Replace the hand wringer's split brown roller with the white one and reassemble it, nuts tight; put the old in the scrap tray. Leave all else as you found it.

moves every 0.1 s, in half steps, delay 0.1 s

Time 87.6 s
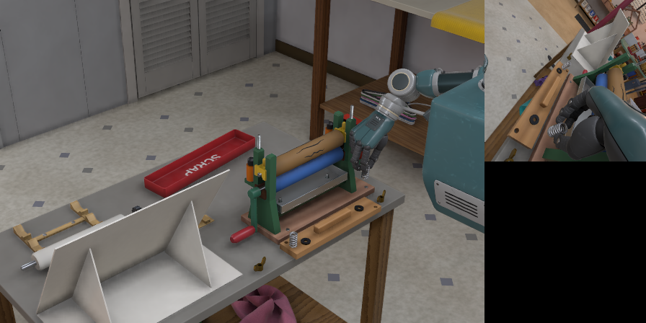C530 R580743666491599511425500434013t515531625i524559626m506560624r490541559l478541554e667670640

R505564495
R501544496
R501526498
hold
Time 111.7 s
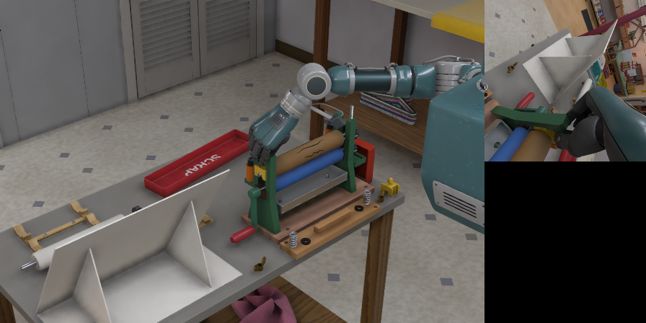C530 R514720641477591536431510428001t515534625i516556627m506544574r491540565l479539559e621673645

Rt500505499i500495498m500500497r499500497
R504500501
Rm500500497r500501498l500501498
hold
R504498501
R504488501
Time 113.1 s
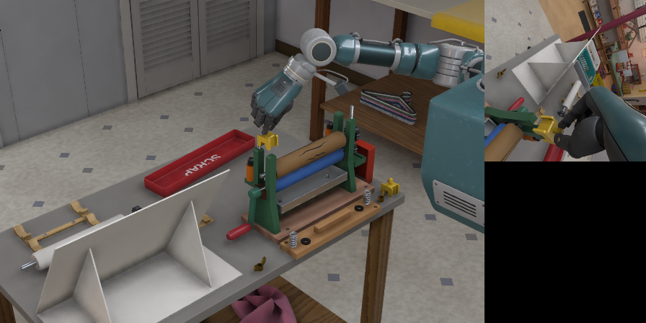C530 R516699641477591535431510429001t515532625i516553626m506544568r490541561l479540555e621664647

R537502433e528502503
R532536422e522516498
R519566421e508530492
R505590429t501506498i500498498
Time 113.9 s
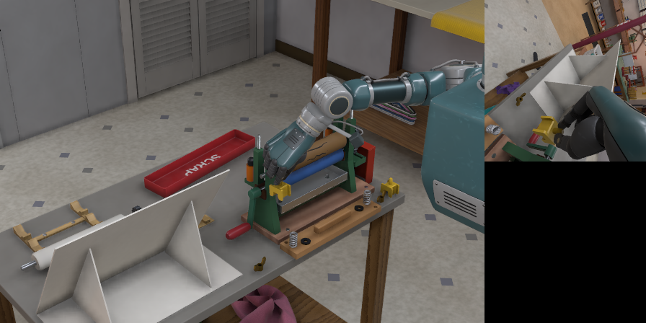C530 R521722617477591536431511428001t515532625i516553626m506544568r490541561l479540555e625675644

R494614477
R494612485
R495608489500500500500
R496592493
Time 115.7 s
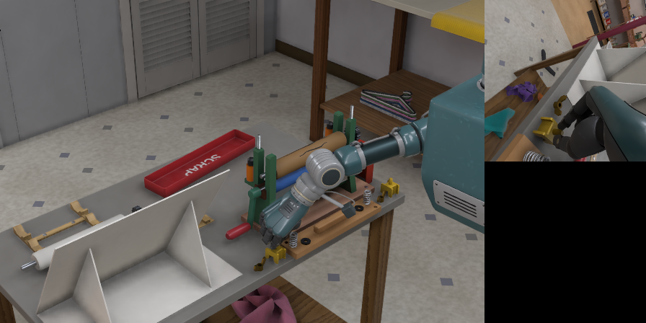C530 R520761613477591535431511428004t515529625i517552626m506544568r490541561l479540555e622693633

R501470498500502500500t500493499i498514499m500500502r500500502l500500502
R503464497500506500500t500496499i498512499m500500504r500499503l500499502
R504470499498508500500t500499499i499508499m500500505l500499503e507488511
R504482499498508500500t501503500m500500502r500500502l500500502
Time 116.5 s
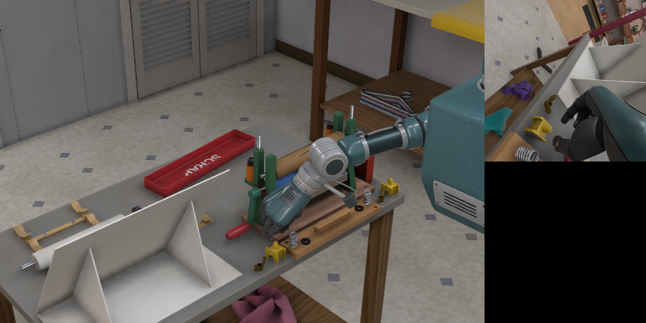C530 R521753613479591536427510432010t515529624i515565626m506544574r491540566l478539559e624691636

Rl501500501
Rt500499500i500502500m500500501
Rt500490502i500512502m499501512
Rt500476502i502525502m498509532
Rt500465499i505533499m498537546
Rt500469496i505528496m498557537
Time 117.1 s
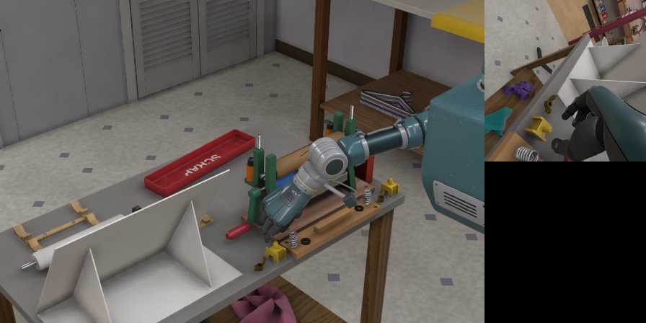C530 R521753613479591536427510432037t515513627i516584628m505547598r491541566l479539560e624691636

Rt500480496i507516496m502548517
Rt500491498m503530503
hold
Ri501501500
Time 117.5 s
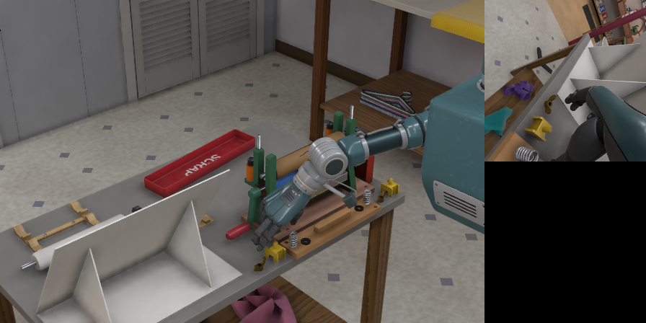C530 R521753613479591536427510432096t515488623i523605624m506602625r491541566l479539560e624691636

hold
hold
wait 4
R503488497498506500500t500507502i500494502m500498500
R508474500496514501500t500510502i500491502m500492500
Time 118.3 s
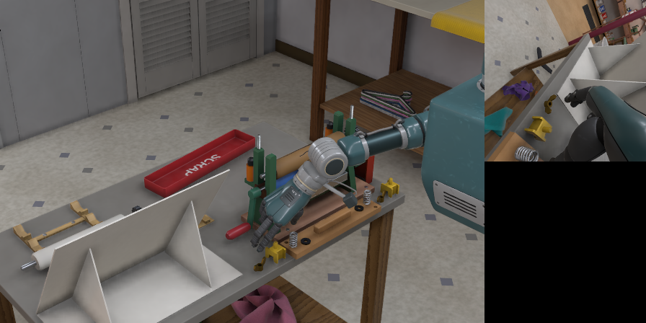C530 R521753613479591536427510432096t515487623i524606624m507607626r491541566l479539560e624691636

R524454506492530502500i500493501m500488500
R544442511488542503500t500505500i500496500
R564434523484554504500t500503500i500498500
R575432535483562504500t500499500i500501500m499500500
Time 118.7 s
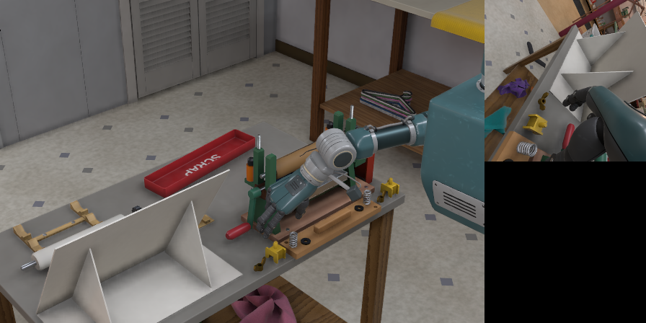C530 R526745615484593534416505446084t515497625i524597626m507596626r491541566l479539560e630691636

R576432549483564504500t500503501i500499500m500498500r500500498l500500499
R572436558483564504500t500501500m500499500r499500500l499500500
R561440571480564503500t500500499i500501500l499500500
R549444580480566503500t500502500i500501500m500499500r500500499l500500499
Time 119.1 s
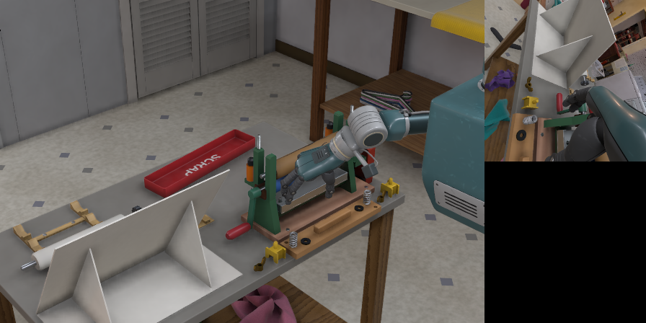C530 R543730626495596526400497492080t515500625i524596626m506594626r490541566l478539559e650688637

R534448593482566502500i500499500m500498500r500500497l501500497
R519452598483564504500t500501500i500497500m500501500r500499500l501500500
R500458605483564504500i500502500m500500499r500500501e485484512
R483464605483564504500t500502500i500501500m500499500r500501500l500501500e462490514
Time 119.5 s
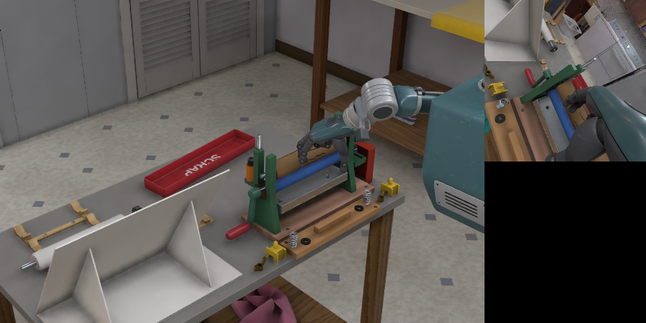C530 R549720645501599514408495538078t515501625i524595626m506593626r490540565l479539558e652685638

R471474596484560504500t500499500i500501500m499500500r500500501l500500501
R467484581486550503500t500503500i500498500m500499500r500500499l500500499
R473494554490536502500i500498500r500500498l500500498
R481500532494524501500r500500497
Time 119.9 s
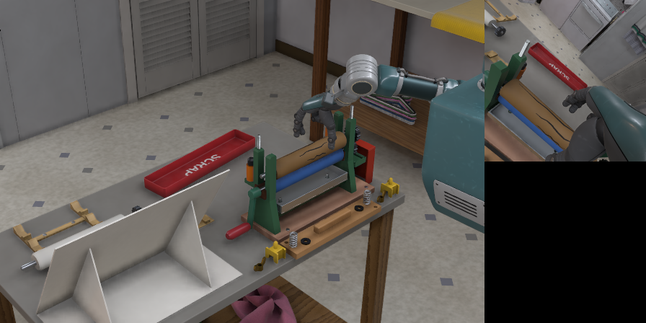C530 R545716661501600503427499568078t515501625i524596626m506593625r490540565l479539559e643685640

R490502511t500497499i500499499m500502500r500500502l500500502
Rr500500502l500500502
Rt500497500r500500502
Rr500500501l501500501
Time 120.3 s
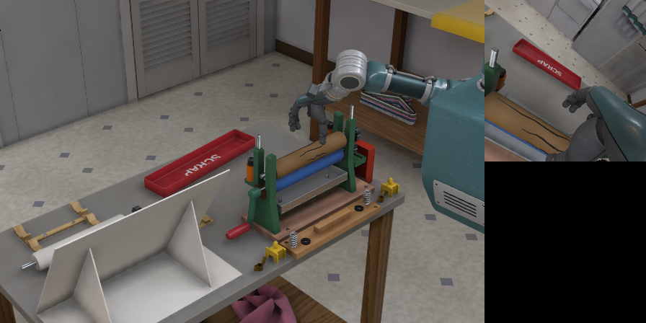C530 R542716666501600500435500576077t515501624i524594625m506593625r490540565l478539559e639685640

hold
R501506496t500505500i500493500m500495500
R504516493t500504500
R508528492t500504500i500493500m500495500
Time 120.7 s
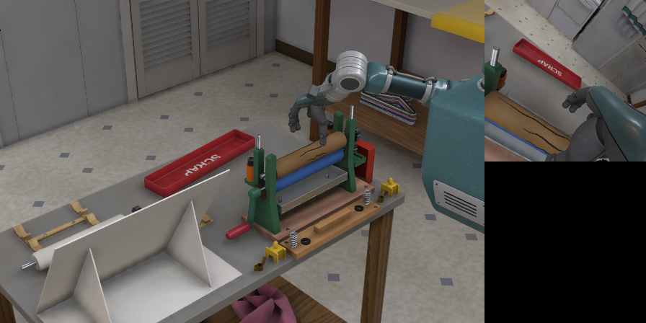C530 R542717666501600501435500576073t515502625i524590625m506591625r490540566l479539560e639685640

R506534492t500504500i500494500m500495500
R503538495t500504500i500494500m500495500
R501538496t500504500i500494500m500495500
R499532496t500504500i500494500m500495500
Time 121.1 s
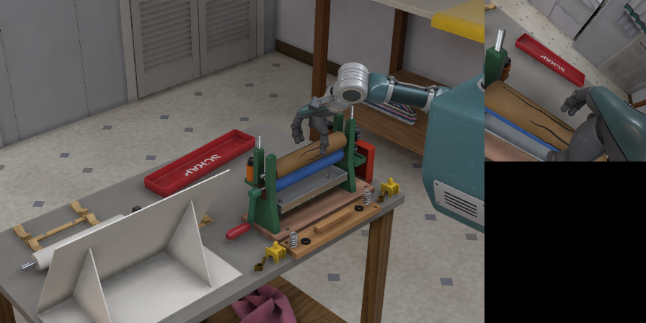C530 R544725665501600501435500576061t515507625i524581625m506584625r490540566l479539560e641689638

R499522496t500504500i500495500m500495500
R499512496t500504500i500495500m500495500
Rt500504500i500495500m500495500
Rt500504500i500496500m500495500
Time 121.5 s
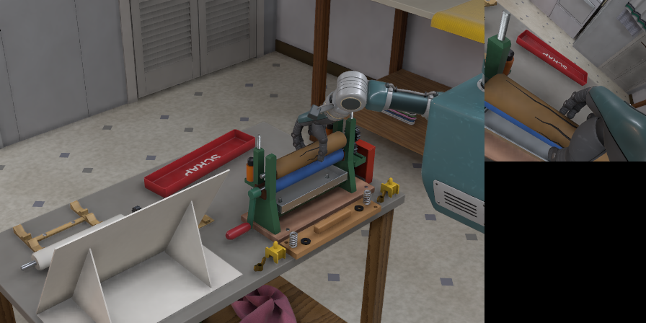C530 R543729665501600501434500576051t515511625i524576625m506579625r490540566l479539560e641690637

Rt500504500i500496500m500495500
Rt500505500i500501500m500495500
Rt500505500m500495500
Rt500505500m501500500
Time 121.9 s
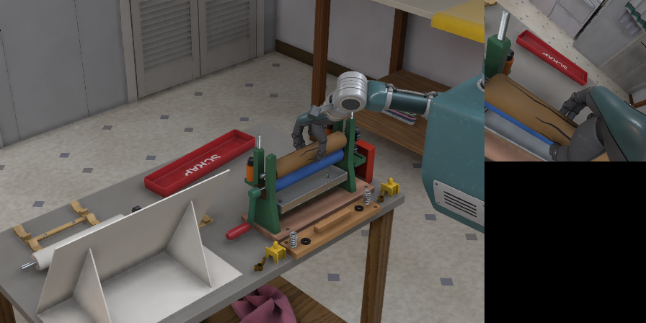C530 R543729665501600501435500576043t515517625i524575625m506574625r490540566l479539560e641690637

Rt500501500i500499500m500499500
Rt501515497i499492499m500492497r500500498l500500499
R500500498t502529492i499485497m499484494r500500497l500500497
Rt503538486i498481495m499479492
Rr500500497l501500497
Rt504538486i498480495m499479492r500500497
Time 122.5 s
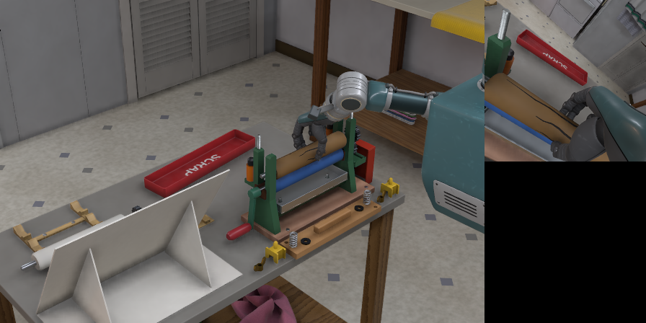C530 R543729665501600501434500576037t515521624i524573625m506573625r490540563l479539557e642690637

Rl501501498
Rr500500497l500500498
hold
Rr500501497l500500498
hold
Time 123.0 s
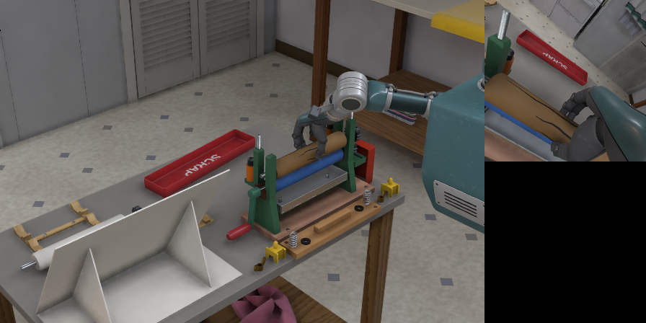C530 R543729665501600501434500576037t515520624i524573625m506572625r490540559l479539554e642690637

R501488496
R501474496m500479493r499501498l500501499
R500448498
R499420496
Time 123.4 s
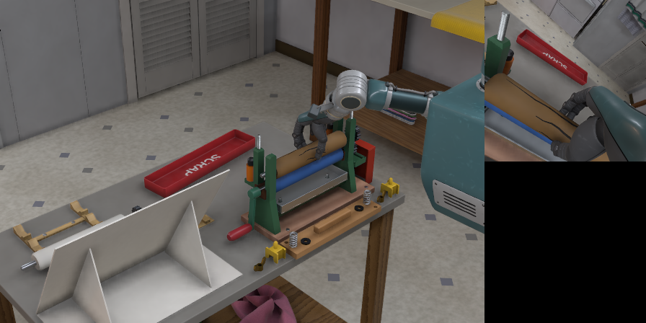C530 R544725665501600500435501576037t516521624i524573625m507573626r490542557l478541552e641689638

R499406496r500501499l500501499e489464521
R499402496e487462522
R500406498e485466520
R500416498e484472517
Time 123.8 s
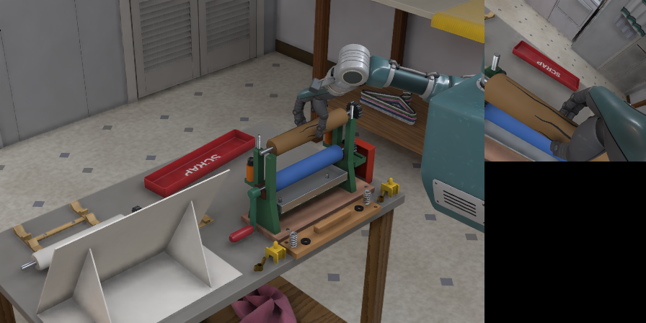C530 R543707665501600501435500576037t516520624i524573625m507573626r490542556l478542551e639682641

R498426500e481472515
R495428503e479472514
R495442503e482478511
R496460501500502500500e487484507
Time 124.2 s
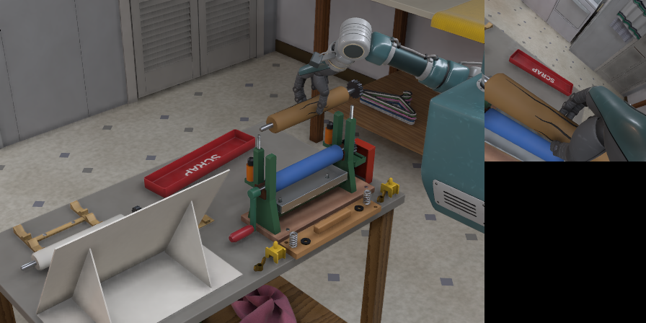C530 R543696666501600500435500576037t516520624i524573625m507573626r490542556l478542551e636678644

R498478499
hold
hold
hold
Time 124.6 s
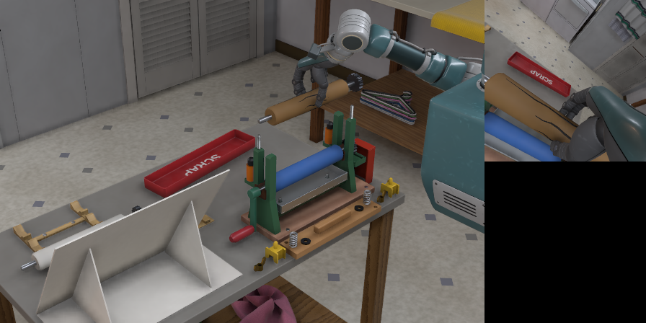C530 R542693666501600500435500576037t516520624i524573625m507573626r490542556l478542551e634676644

hold
B502501500
B508503501
B517506501
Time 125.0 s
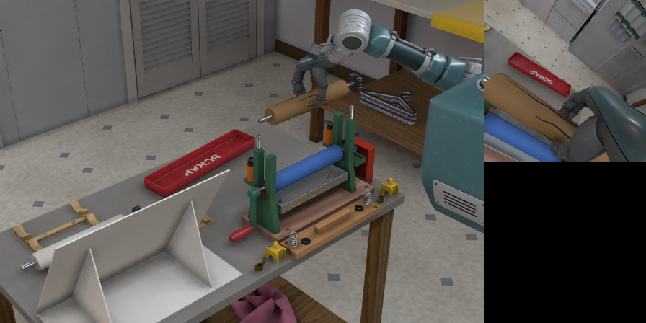C530 R542693666501600500435500576037t516520624i524573625m507573626r490542556l478542551e634676645

B527510502
B535514503
B542517504
B547519504
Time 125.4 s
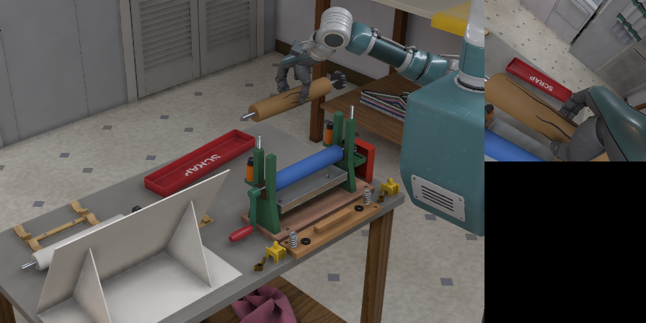C530 R530693671501600500435500576037t516520624i524573625m507573626r490542556l478542551e624676649

B551520504
B552521504
B551520505
B548519504
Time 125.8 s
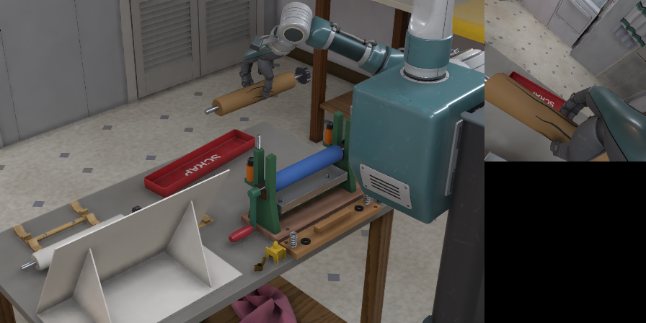C530 R508693680501600500434500575037t516520624i524573625m507573626r490542556l478542551e604676658

B543517504
Rm498478491r500501500 B537515503
B530512503
B521508502
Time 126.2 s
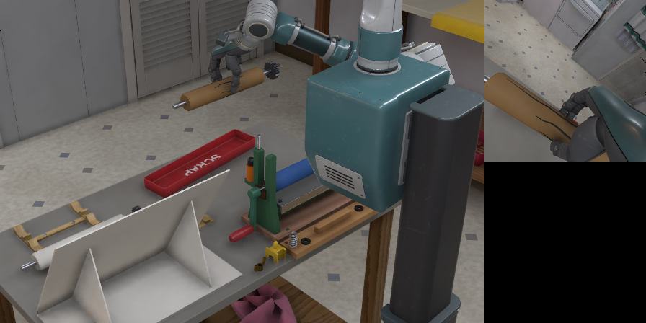C530 R488693687501600500433500574037t516520624i524573625m507572626r490543556l478542551e582676668

B511505501
hold
hold
hold
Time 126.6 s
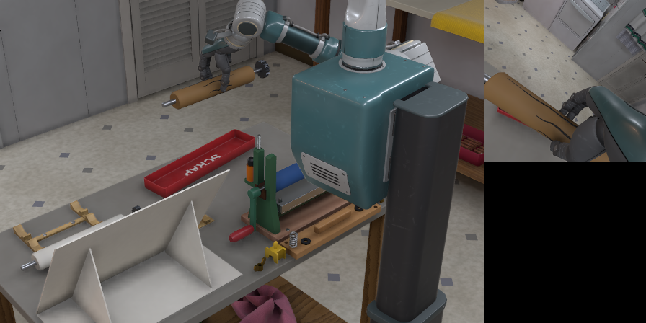C530 R486693687501600500433500574037t516520624i524573625m506572626r490543556l478542551e579676669

hold
hold
hold
hold
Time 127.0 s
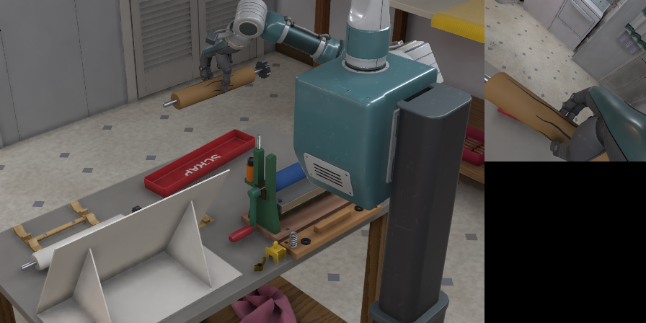C530 R486693687501600500433500574037t516520624i524573625m506572626r490543556l478542551e579676669

hold
hold
hold
hold
R496500499t502538486
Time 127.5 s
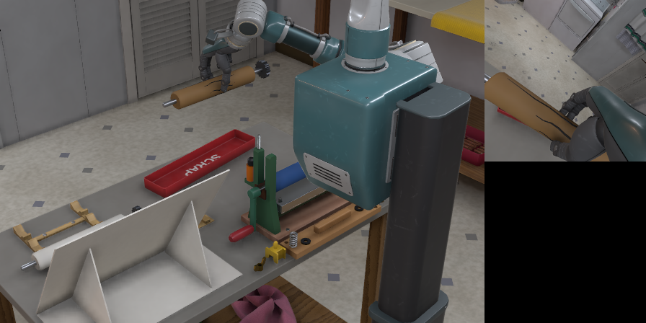C530 R486693687501600500433500574037t516520624i524573625m506572626r490543556l478542551e579676669

R487512505500498500500
R474530513500494500500e491504498
R465550523500492500500e487506497
R458568531500492500500e482508494
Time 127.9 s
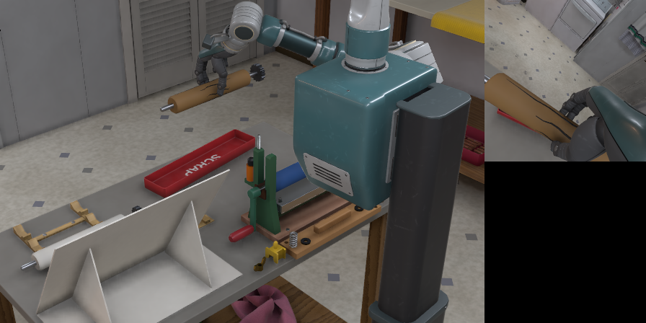C530 R481699691501600500430501572037t515520624i524573625m506573626r490543556l478542551e577677668

R454584538500492500500e478510493
R457596542502492501500e473510492
R462604547502494501500e471510493
R472604551500496502500e469510491
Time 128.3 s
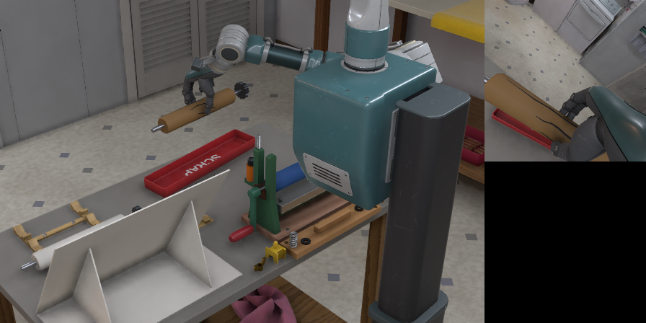C530 R473716698501600500427501568037t515520624i524573625m506573626r490543556l478542551e573679667

R483600554e467508492
R491590554500498502500e468506489
R500578549e469504491
R506564546e469502493
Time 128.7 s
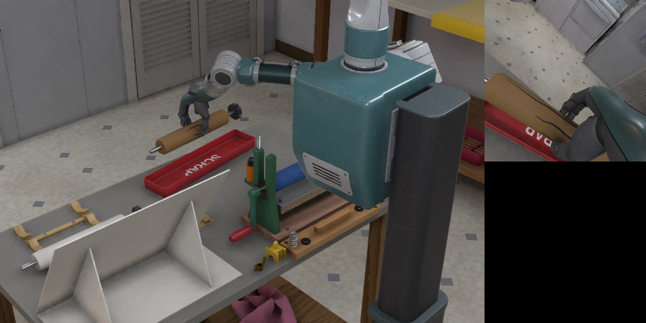C530 R470739711501600499426501567037t515520624i524573625m506573626r490543556l478542551e566681665

R510550539e472502495
R510536532e476500494
R507524521e478500495
R505510511e484500496
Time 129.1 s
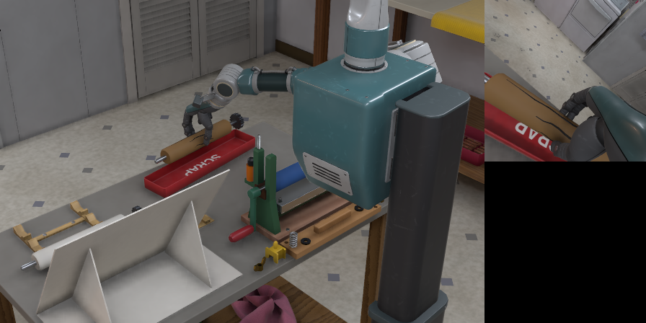C530 R472749718501600499425501567037t515520624i524573625m506573626r490543556l478542551e562681664

R503500503502500500500e489500499
Re491498498
hold
hold
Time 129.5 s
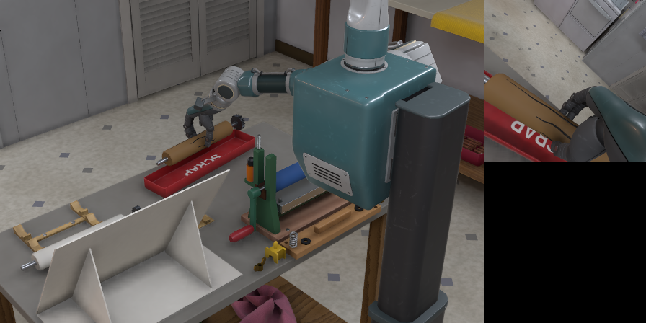C530 R473750719501600500425501567037t515520624i524573625m506573626r490543556l478542551e561682663

hold
R501492496
hold
R503498495
R502510493502502500500
R504526493
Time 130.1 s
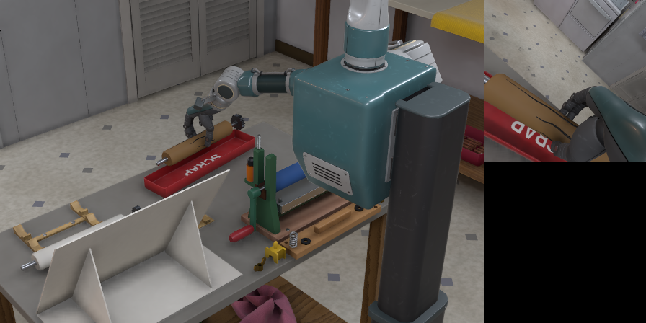C530 R473750719501600500425501567037t515520624i524573625m506573626r490543556l478542551e561682663

R502538491503500497500
R503540495
R500536494
R503528495
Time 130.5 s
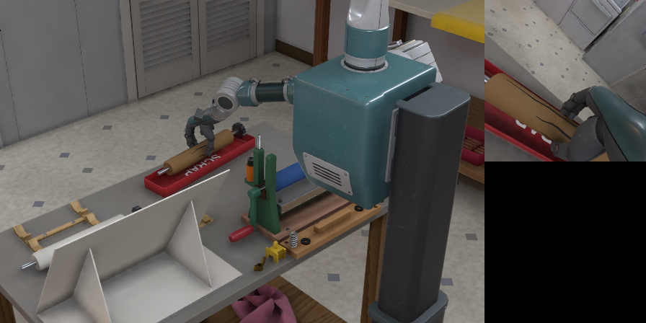C530 R473758718503600502426501567037t515520624i524573625m506573626r490543556l478542551e559685661

R503522495
R501510498
R501502496
hold
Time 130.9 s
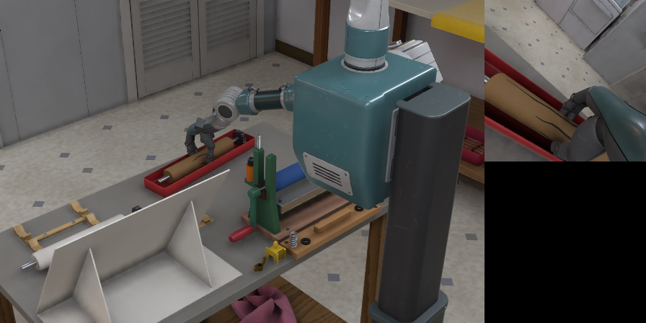C530 R473763718502600502426500567037t515520624i524572625m506572626r490543556l478542551e556686659

hold
R503504495t502526493i499487497m499486495
Rt500506499i500497499m500497499
Rt500499500i500501500m500501500
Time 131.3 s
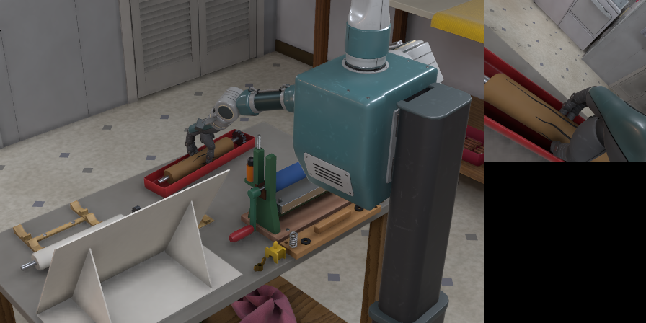C530 R473763718501600503426499567038t515519624i524572625m506572626r490543556l478542551e556686658

R503500495i500502500m500502500
R503490495t500499499i500502500m500503500
R503476495t500498500i500503500m500504500
R501446496t500494500i500505500m500506500r500499502l500499501
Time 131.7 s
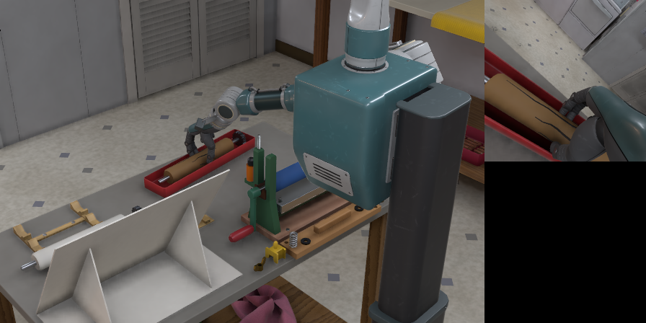C530 R473763718502600502426500567042t515518624i524575625m506575626r490543556l478542551e556686659

R503422495t500496500r500500504l500499503
R509412487t500499500i500501500m500501500r500499504e541468531
R517414479l501499505
R527406466t500502500r500497504
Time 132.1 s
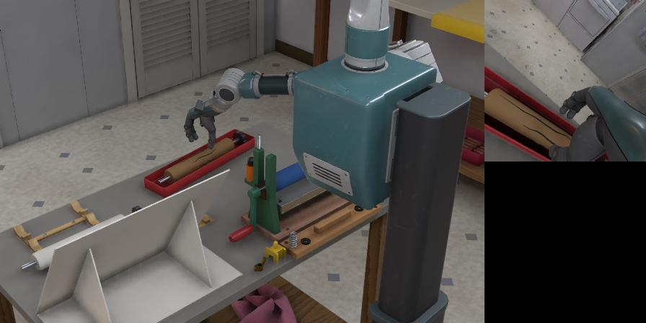C530 R475746717502600502426500567049t515514624i524578625m506579626r490542560l478540555e566681665

R531396461r500498504l500500503
R535400458r500499505l500500502
R531412461r500500502
R523436469r500500502
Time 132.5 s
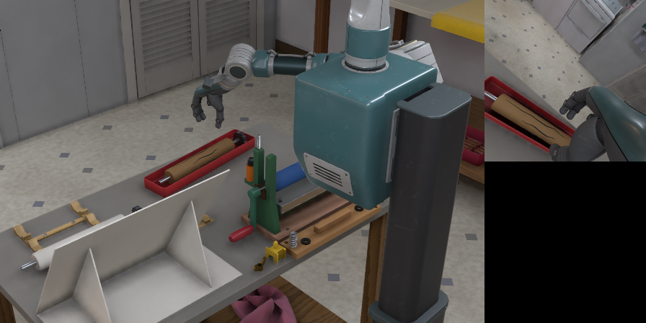C530 R481727709502600502426500567048t515515624i524578625m506578626r490540565l478540558e578675669

R514458480l501500501
R505480488
Rl500499501
hold
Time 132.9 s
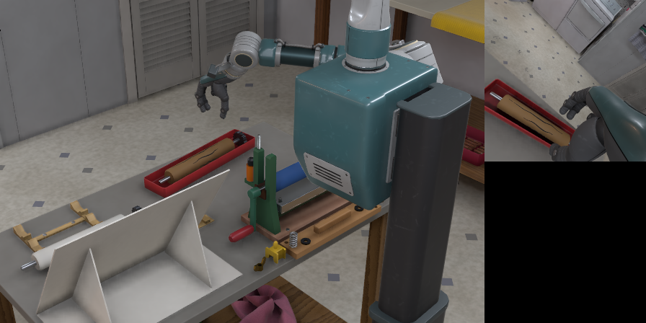C530 R483721707502600502426500567048t515516624i524578625m506578626r490540566l479539559e581673670

R501500498
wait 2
Rl501500500 B500500501
B500502508
B501505522
B502509539
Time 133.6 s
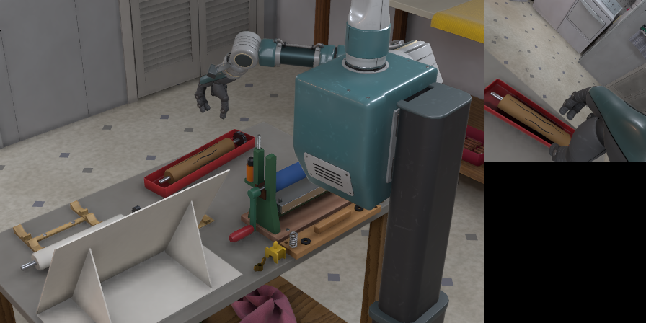C530 R482721707502600502426500567048t515516624i524578625m506578626r490540566l479539560e580673670

B503513554
B504516565
B504518573
B504518576
